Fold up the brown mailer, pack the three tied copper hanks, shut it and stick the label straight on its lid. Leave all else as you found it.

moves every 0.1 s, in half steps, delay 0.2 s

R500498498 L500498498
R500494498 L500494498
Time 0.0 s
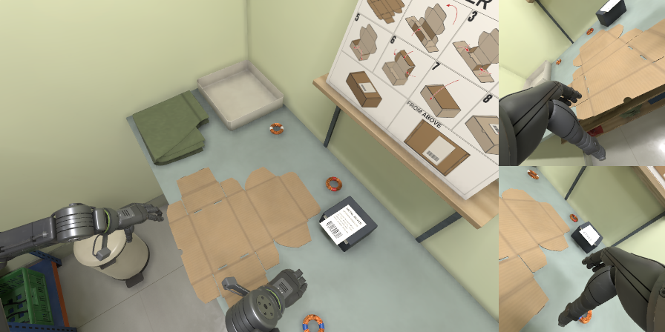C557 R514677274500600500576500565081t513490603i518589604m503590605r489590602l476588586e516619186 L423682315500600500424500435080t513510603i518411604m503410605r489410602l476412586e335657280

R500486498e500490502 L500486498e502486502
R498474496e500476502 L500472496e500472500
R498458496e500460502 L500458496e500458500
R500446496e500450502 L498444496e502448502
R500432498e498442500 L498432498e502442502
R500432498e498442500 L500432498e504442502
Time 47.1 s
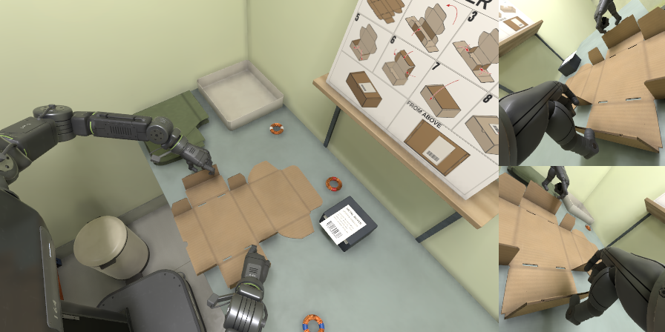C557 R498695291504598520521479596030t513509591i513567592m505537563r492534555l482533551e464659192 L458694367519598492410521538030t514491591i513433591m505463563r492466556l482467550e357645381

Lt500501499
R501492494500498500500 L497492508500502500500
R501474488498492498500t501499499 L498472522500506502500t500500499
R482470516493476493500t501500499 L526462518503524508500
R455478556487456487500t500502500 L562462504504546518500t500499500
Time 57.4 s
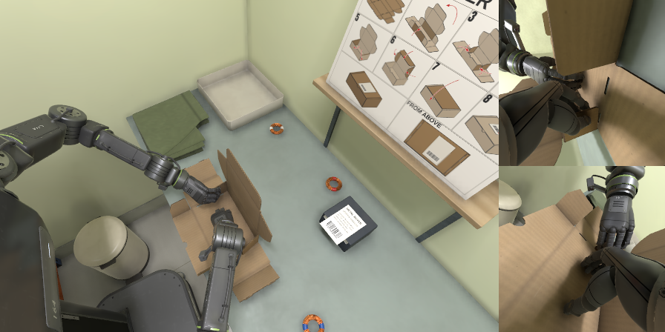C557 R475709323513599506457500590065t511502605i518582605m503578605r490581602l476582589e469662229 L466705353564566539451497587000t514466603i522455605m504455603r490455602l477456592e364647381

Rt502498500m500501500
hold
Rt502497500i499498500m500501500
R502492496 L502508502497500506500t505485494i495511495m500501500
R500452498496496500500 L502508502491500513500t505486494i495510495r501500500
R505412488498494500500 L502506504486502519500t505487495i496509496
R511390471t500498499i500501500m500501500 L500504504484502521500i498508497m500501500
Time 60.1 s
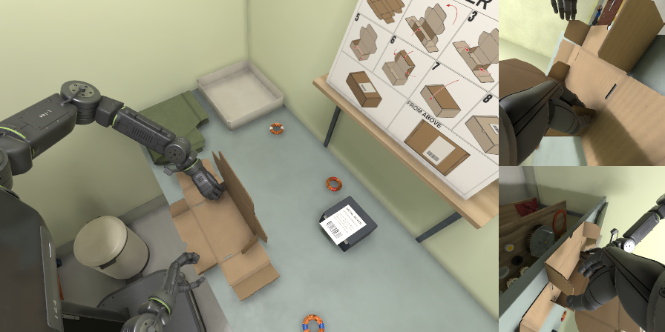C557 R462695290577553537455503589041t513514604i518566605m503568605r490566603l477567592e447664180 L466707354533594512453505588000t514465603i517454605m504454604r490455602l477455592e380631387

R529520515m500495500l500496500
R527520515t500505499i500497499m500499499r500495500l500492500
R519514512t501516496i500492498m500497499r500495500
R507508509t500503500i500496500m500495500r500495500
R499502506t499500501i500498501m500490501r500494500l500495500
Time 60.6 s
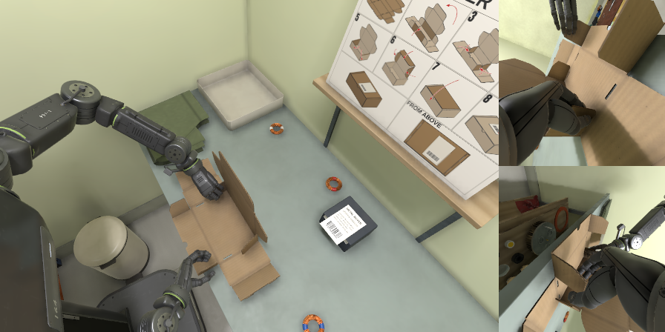C557 R468700293576553537454503589025t513523603i518559604m503562605r490560603l477561592e450665183 L466707354532594512453505588000t514465603i517454605m504454604r490455602l476455592e380631387

R495500506t499498502i500499501m500496501r500495500l500495500
Ri500497500m500495500l500495500 Lt500490496i500508497l501501500
R496500504t500503500i500496500m500497500
R498500504t501511497i500494499m500495499
Rt500501500i500499500m500499500
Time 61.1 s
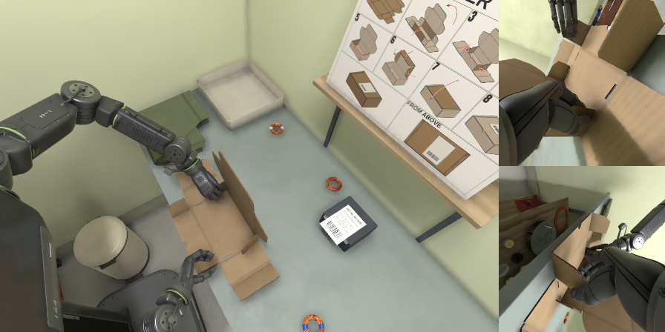C557 R468700294576553537454503589017t513525604i518554605m503554605r490553603l477555592e450665184 L466707354532594512453505588000t514465603i517454605m504454604r490455602l477455592e380631387

Rt500506498i500497499m500498499
Rt501512496i499494498m500496498r500494500l500495500
Rt503522491i499489496m500493497
Rt503523488i499488495m500493497
Rt503520489i500488495m500493497r500495498l500498500
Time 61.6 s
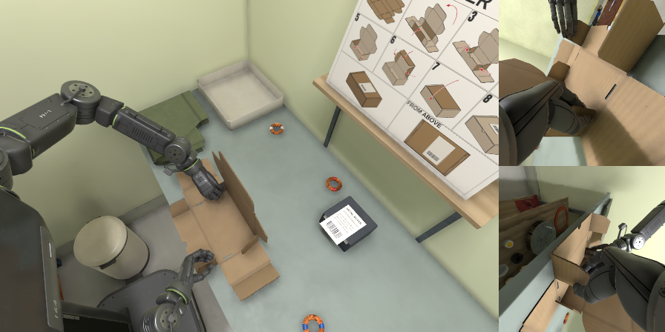C557 R468700295576553537454503589000t513536601i517548603m503549604r490549603l477551592e450666185 L466707354533594512453505588000t514465603i517454605m504454604r490455602l477455592e380631387

Rr500494497l500498500
R500502500i500488495m501493498
R502504500500500502500t503520489i499487495m501492498l500498500
R506504503493500513500r501497499
R510500505485500527500
R515498507479500534500
R517498510476500538500
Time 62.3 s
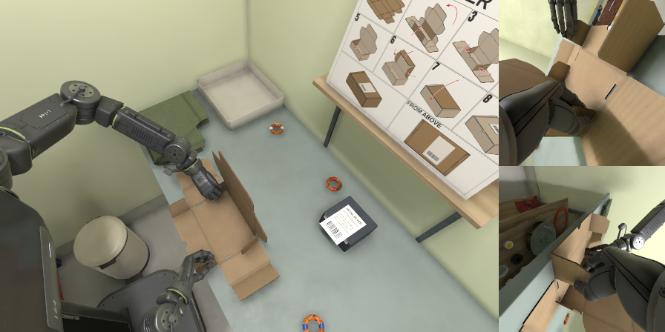C557 R468700295574556537454503589000t513537602i518546604m504547604r490548602l476547592e453664186 L465707354533594512453505588000t514465603i517454605m504454604r490455602l477455592e380631387

R517500510474500540500
R519500510474500540500
R519502510474500540500
R521502510476500542500
R523504510476502542500
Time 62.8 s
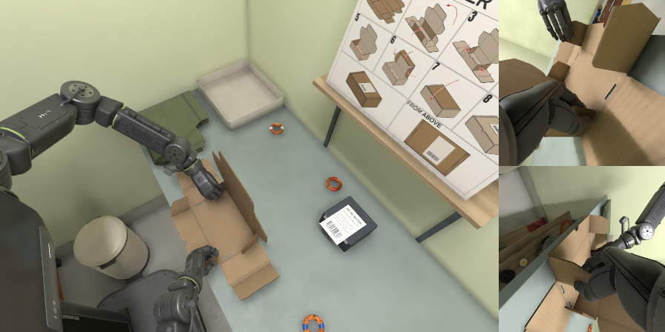C557 R470699296555579526453504588000t514537602i518546604m504547604r490548602l476547592e467657193 L465707354533594512453505588000t514465603i517454605m504454604r490455602l477455592e380631387

R523504510474502542500
R525506510474502540500 Lt499490496l501500500
R523508510474500540500
R523508512476500540500
R523510512476500540500
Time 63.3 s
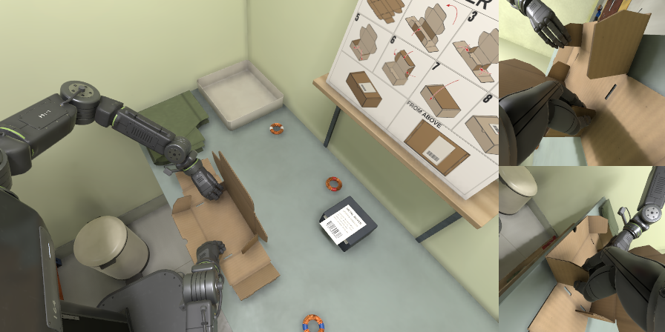C557 R473699298530595511452505587000t514537602i518546604m504547604r490547602l476547592e475651201 L465707354533594512453505588000t513465603i517454605m504454604r490455602l477455592e380631387

R523512512476500540500
R521514510474500540500
R521516510474500540500
R519516510476500538500
R514514505484500527500 Ll499501500
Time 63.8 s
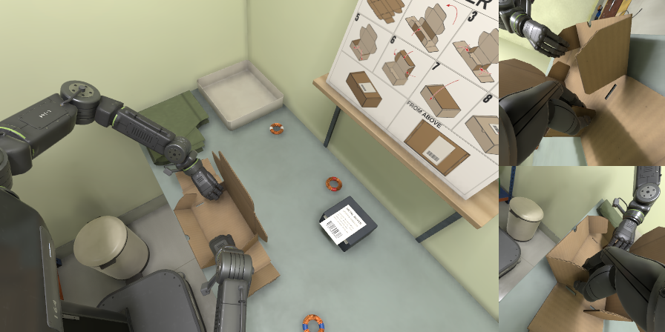C557 R477700300501600495450505586000t514537602i519546604m504547604r490547602l476547592e479649212 L465707354533594512453505588000t513465603i517454605m504454604r490455602l477455592e380631387

R506510503
R500506498495502506500 L498504500
Rt502521488m500492496r500498499
hold
R498506498
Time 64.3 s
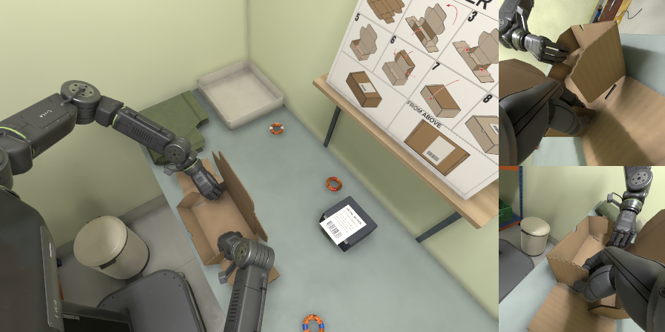C557 R479701301486598486449505586000t514537602i519546604m504547604r490547602l476547592e480649218 L465707354533594512453505588000t513465603i517454605m504454604r490455602l476455592e380631387

hold
R500510500t501519491i498489495m501493497 Lt501485493i500511495m500504498
R506514503t501517492r500499500 Lt501484493i500512495r501503499
R510520505t501516493i499490496m501494497 Lt501483492l501501499
R512524505t501515493i500491496m500494497
R512528505i500492497
